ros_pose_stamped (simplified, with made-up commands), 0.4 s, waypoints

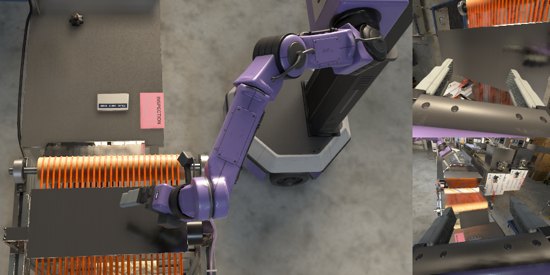R 542 -154 1193, 36 91 -18, 90 -29 33, 94. L 589 610 1055, 56 -14 -82, -79 21 -58, 94. Camera 586 917 2195, -11 -38 -92, -99 6 9
right_pose: {position: {x: 0.5416, y: -0.1537, z: 1.1933}, orientation: {x: -0.553, y: -0.531, z: -0.584, w: 0.266}}
right_gripper: {position: 0.0940}
left_pose: {position: {x: 0.5887, y: 0.6097, z: 1.0553}, orientation: {x: -0.583, y: 0.754, z: -0.239, w: 0.187}}
left_gripper: {position: 0.0940}

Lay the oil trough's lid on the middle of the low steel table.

right_pose: {position: {x: 0.5412, y: -0.1539, z: 1.1935}, orientation: {x: -0.553, y: -0.531, z: -0.584, w: 0.266}}
left_pose: {position: {x: 0.5912, y: 0.6094, z: 1.0388}, orientation: {x: -0.582, y: 0.754, z: -0.239, w: 0.187}}
left_gripper: {position: 0.0540}
